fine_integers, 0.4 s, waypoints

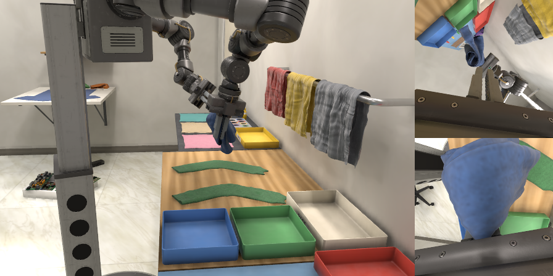R 314 -255 244, -18 12 -98, 98 -10 -19, 8. L 387 -23 306, -4 -98 -18, 59 -17 79, 8. Base. Camera -136 -1211 537, 38 88 -28, 92 -39 1
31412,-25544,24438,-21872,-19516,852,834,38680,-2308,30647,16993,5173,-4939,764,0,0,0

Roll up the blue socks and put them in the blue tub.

27294,-31660,22694,-23614,-19773,-145,520,38669,-2318,30652,17001,5170,-4923,882,-2,0,-2
